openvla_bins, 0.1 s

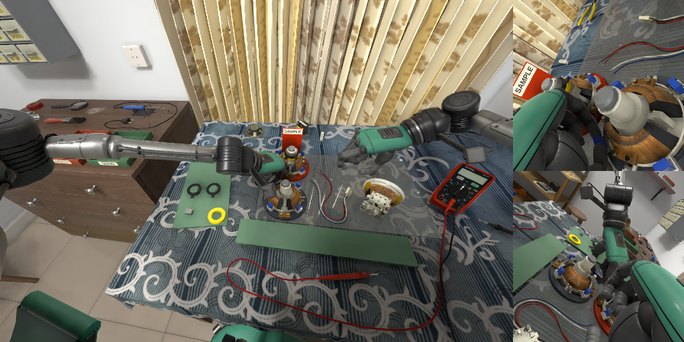R 233 2 478, -28 64 71, -96 -22 -19, 22, tips 17 21 106, 17 73 108, 6 44 74, -10 40 66, -22 39 59. L 45 38 568, 4 58 81, -78 53 -34, 2, tips 18 -34 106, 18 -57 108, 7 -45 63, -10 -42 57, -21 -41 52. Base. Head 18 36. Camera 473, -6 -68 -73

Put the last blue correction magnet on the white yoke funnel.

128 128 128 128 128 128 59 128 128 128 128 128 128 128 128 128 128 128 128 128 128 128 128 130 130 128 128 128 0 128 128 128 128 128 128 128 128 128 128 128 128 128 128 128 128 128 128 128 128
